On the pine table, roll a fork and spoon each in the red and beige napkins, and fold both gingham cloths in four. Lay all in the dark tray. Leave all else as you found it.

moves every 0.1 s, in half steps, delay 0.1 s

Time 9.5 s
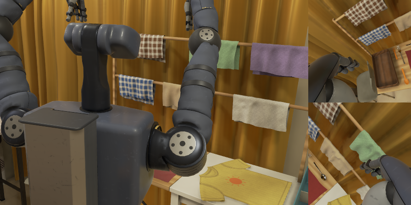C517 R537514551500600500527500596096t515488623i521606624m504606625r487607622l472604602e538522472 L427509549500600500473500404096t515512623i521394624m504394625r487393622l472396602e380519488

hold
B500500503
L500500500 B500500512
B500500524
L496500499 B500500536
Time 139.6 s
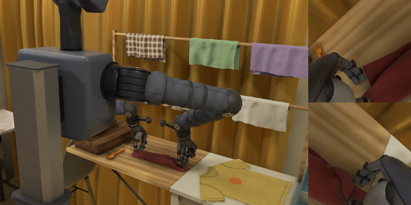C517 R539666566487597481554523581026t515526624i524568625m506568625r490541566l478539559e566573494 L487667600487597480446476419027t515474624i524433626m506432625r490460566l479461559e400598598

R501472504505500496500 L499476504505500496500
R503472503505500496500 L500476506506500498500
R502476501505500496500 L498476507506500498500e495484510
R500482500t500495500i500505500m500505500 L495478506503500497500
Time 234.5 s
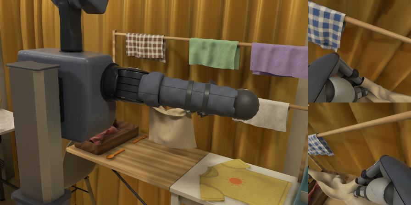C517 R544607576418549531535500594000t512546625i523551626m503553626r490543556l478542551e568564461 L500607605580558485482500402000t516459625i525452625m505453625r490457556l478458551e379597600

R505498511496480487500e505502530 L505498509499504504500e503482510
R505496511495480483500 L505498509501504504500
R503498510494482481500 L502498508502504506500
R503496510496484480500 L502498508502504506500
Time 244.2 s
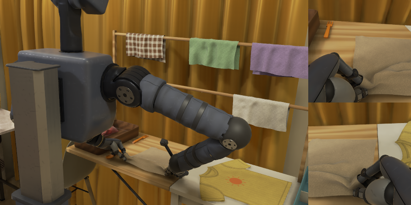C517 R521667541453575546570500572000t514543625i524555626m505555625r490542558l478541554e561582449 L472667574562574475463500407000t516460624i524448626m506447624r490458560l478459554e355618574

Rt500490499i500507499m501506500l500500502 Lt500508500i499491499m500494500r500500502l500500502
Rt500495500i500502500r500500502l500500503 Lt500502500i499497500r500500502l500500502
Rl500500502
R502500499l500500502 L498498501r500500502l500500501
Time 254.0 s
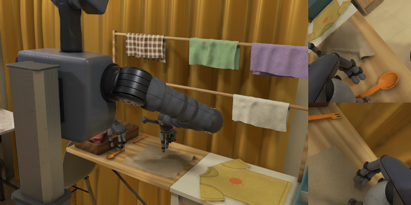C517 R519663598501600500517500599030t515524624i523569625m506569625r490540566l479539560e555594506 L459661594500600499417500556030t515476624i523430626m506430625r490459566l479461559e371576607

R469498516501476502500
R475498514500480500500
R478500511500486500500
R484504509500488500500 L500500500
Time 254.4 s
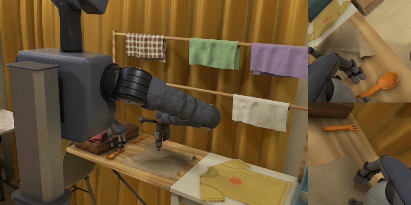C517 R512663601501600500500500600030t515524624i523569625m506569625r490540566l479539560e554592511 L459661594500600499417500556030t515476624i523430626m506430625r490459566l479461559e372576607

R489510505500490500500
R489516505501492502500
R491520505501494502500
R493522506500494500500
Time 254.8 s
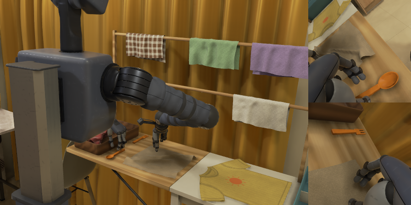C517 R509666603500600500493500600030t515524624i523569625m506569625r490540566l479539560e552592513 L459661594500600499417500556030t515476624i523430626m506430625r490459566l479461559e372576607

R495522504
R494518502500496500500
R496512501
hold
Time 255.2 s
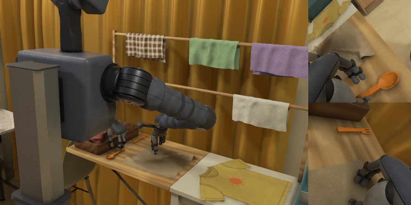C517 R508670604500600500490500599030t515524624i523569625m506569625r490540566l479539560e550594514 L459661594500600499417500556030t515476624i523430626m506430625r490459566l479461559e372576607

Rt500501500
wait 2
R501504502
R502504506
R503504511i501501500
R505504515t500502500
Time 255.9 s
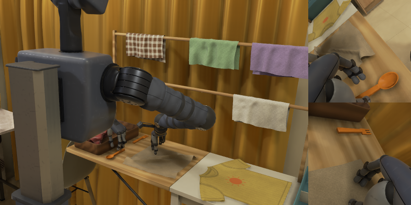C517 R508670604500600500490500599030t515524624i523569625m506569625r490540566l479539560e550594515 L459661594500600500417500556030t515476624i523430626m506430625r490459566l479461559e372576607

R505504517
R506504519
R505504517
R505504517i500500501
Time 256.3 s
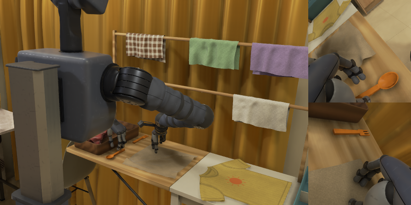C517 R509670608500600500490500599030t515524624i524569625m506569625r490540566l479539560e548594518 L459661594500600500417500556030t515476624i523430626m506430625r490459566l479461559e372576607

R504504513
R504504507i499500501
R503504503
Ri500503500
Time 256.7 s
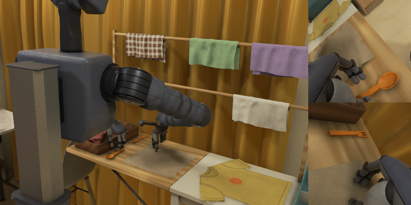C517 R510670611500600500490500599028t515525624i524568626m506569625r490540566l479539560e547593520 L459661594500600499417500556030t515476624i523430626m506430625r490459566l479461559e372576607

Rt500499500i500503500
hold
Ri500502500
R500502500499498498500i500502500
R498496501499496498500
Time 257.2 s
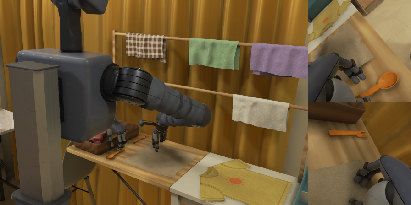C517 R510670611500600500489500599029t515525624i523569625m506569625r490540566l479539560e547593520 L459661594500600499417500556030t515476624i523430626m506430625r490459566l479461559e372576607

R497484503501494496500
R493472506500490494500i501500500e505476511
R490466507500488494500i500499500e506472513
R489464505502488493500e505476511
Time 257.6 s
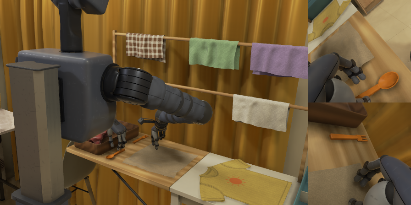C517 R509666612504600500483500599030t515524624i524571625m506569625r490540566l479539560e548591521 L459661594500600499417500556030t515476624i523430626m506430625r490459566l479461559e372576607

R491470505502490493500
R495476506500492494500i500499500
R494486502
R496494501500498500500
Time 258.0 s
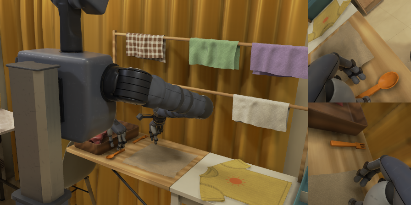C517 R507660613509600502477500597030t515524624i524569625m506569625r490540566l479539560e548586523 L459661594500600499417500556030t515476624i523430626m506430625r490459566l479461559e371576607

hold
hold
hold
L500504500t500498500i500502500m500501500
L502508501t501491498i500506499m500504499r500500499l500500499
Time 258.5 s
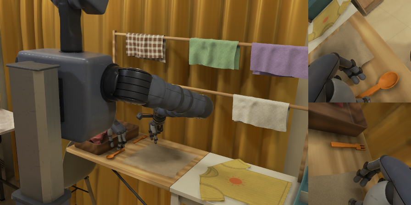C517 R507659613508600502476500597030t515524624i524569625m506569625r490540566l479539560e548586524 L459662594500600499417500556030t515476624i523430626m506430625r490459566l479461559e371576607

L504512501t501496499i500503499m500501499r500501500l500500501
L505516503t501490498i500506499m500505499r500500498l500500499
L505520503t500501500i500501500m500501500r500500501l500500501
L506520505t500493498i500504499m500504499r500499498l500500498e510508499
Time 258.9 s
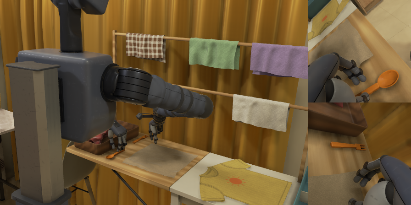C517 R507659613508600502476500597030t515524624i524569625m506569625r490540566l479539560e548586524 L460665594500600499417500556018t516468623i523436625m506434624r490460565l479461559e373578607

L505520503t499506502i500497501m500499501r500500501l500500501e513506500
L505518503
L502514501
L503508503
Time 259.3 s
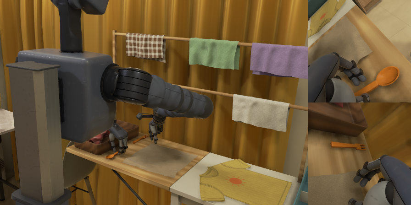C517 R507660613508600502476500597030t515524624i524569625m506569625r490540566l479539560e548586524 L461669595500600499417500556023t515472624i523434626m506434625r490460566l479461560e375580606

L501504502
hold
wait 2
Lt500493500i500506500m500505500
hold
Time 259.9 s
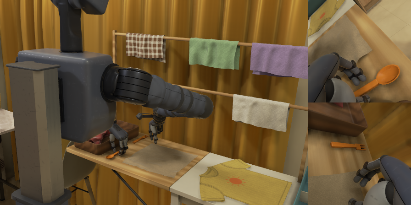C517 R507659613508600502476500597030t515524624i524569625m506569625r490540566l479539560e548586524 L461670595500600499417500556024t515473625i523434626m506434625r490460566l478461560e376581606

Li500507500m500505500
Lt500493499i500507499m500505500
Lt500494499i500507499m500505500
Lt500499500i500502500m500505500
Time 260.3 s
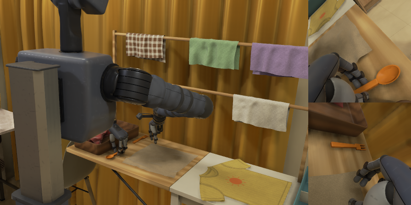C517 R507659613508600502476500597030t515524624i524569625m506569625r490540566l479539560e548586524 L461670595500600499417500556011t515467625i524442626m506440626r490460566l478461560e376581606

Lt501494498i500502499m500501499l500500499
Lt501490497i499504498m500502498r500500498l500500498
Lt502487496i499505498m500503498r500500497l501500497
Lm500504498l501499497
Li499506498m500505498r500500497
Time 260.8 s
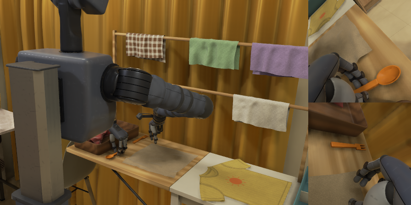C517 R507659613508600502476500597030t515524624i524569625m506569625r490540566l479539560e548586524 L461670595500600499417500556010t515466625i524442626m506440625r490460564l478461558e376581606

Lt501489497r500500497l501499498
Ll500500498
Lm499505498r500500497l500500498
hold
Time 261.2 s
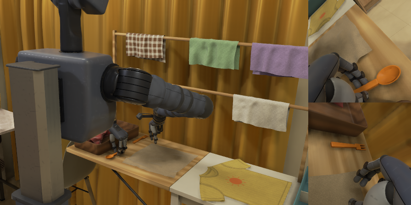C517 R507659613508600502476500597030t515524624i524569625m506569625r490540566l479539560e548586524 L461670595500600499417500556009t515466625i524442626m507441625r490460561l479460555e376581606

Lr500499497l500499498
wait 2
L502496499r500499498l500499498
L501492498500498500500
L501488498
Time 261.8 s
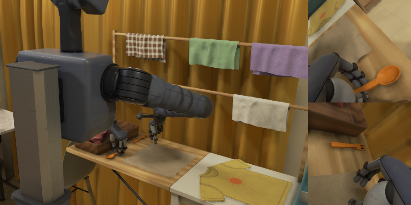C517 R507659613508600502476500597030t515524624i524569625m506569625r490540566l479539560e548586524 L462669595500600499417500556009t515466625i524442626m506441625r490459557l478459552e376581606

L502484499500498500500t502489497r499499499
L502480499
L501478498500498500500
L501478498
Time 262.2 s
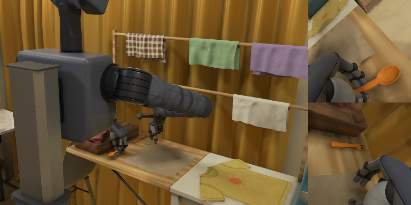C517 R507659613508600502476500597030t515524624i524569625m506569625r490540566l479539560e548586524 L462666595500600500416500555009t515466625i524442626m506441625r490458556l478458551e375579607

L502480499500498500500
L502482499500498500500
L502486499500498500500
L502490499
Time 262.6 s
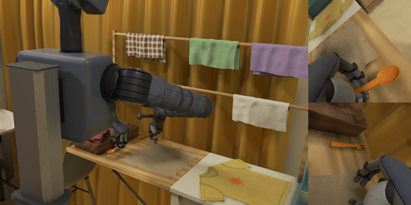C517 R507659613508600502476500597030t515524624i524569625m506569625r490540566l479539560e548586524 L462662595500600500415500553009t515466625i524442626m506441625r490458556l478458551e374576607

hold
hold
hold
R506496492 L499498498500498500500
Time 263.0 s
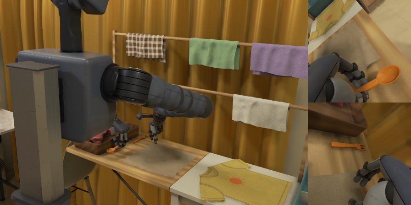C517 R507659613508600502476500597030t515524624i524569625m506569625r490540566l479539560e548586524 L463660595500600500415500553009t515466625i524442626m506441625r490458556l478458551e374576607

R513494481 L501498498500496500500
R524490468501502502500 L504496499500494500500
R530488455499504504500 L505496496500492500500
R540486444499504504500 L505494496500490500500
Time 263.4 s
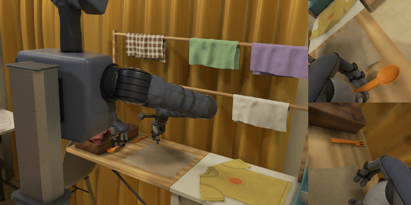C517 R511658608508600502477500597030t515524624i524569625m506569625r490540566l479539560e552585519 L463660595500600499413500550009t515466625i524442626m506441625r490458556l478458551e374575608

R545484436497504505500 L505494496500490500500e507484504
R548482431498506507500 L507494496500486500500
R551480428500506506500 L509494495502484499500
R551484428499506504500 L509494495502484499500
